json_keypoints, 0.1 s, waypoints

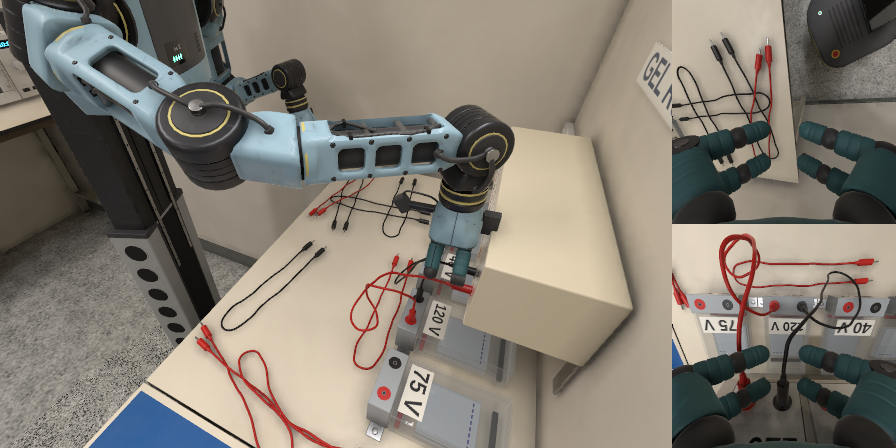R 612 -328 187, 4 -2 -100, 35 94 0, 24, tips 19 -20 109, 19 21 109, -19 20 109, -19 -21 109. L 332 165 131, 22 -10 -97, -84 48 -24, 24, tips 19 20 109, 19 -20 109, -19 -20 109, -19 21 109. Base. Camera 466 -704 580, -6 78 -63, 100 6 -2
{"right": {"points": [607.2, -326.2, 307.3, 604.1, -349.2, 187.5, 619.8, -307.7, 187.3], "thumb": [18.6, -20.0, 109.1], "index": [18.6, 20.6, 109.2], "middle": [-18.6, 20.5, 109.3], "ring": [-18.6, -20.9, 108.9]}, "left": {"points": [306.0, 176.7, 248.0, 313.5, 175.1, 126.2, 350.5, 154.0, 136.7], "thumb": [18.6, 20.3, 109.0], "index": [18.6, -19.8, 109.2], "middle": [-18.6, -20.5, 109.2], "ring": [-18.6, 20.5, 109.2]}, "base": [0.0, 0.0, 0.000]}

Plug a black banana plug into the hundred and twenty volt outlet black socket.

{"right": {"points": [607.7, -326.9, 307.1, 604.1, -349.3, 187.3, 619.6, -308.2, 187.1], "thumb": [18.6, -19.8, 109.2], "index": [18.6, 21.0, 109.6], "middle": [-18.6, 20.5, 109.4], "ring": [-18.6, -21.8, 109.1]}, "left": {"points": [306.2, 177.1, 248.1, 313.5, 175.3, 126.3, 350.4, 154.2, 136.7], "thumb": [18.6, 20.4, 109.0], "index": [18.6, -19.8, 109.3], "middle": [-18.6, -20.5, 109.3], "ring": [-18.6, 20.5, 109.3]}, "base": [-0.6, -0.4, 0.000]}
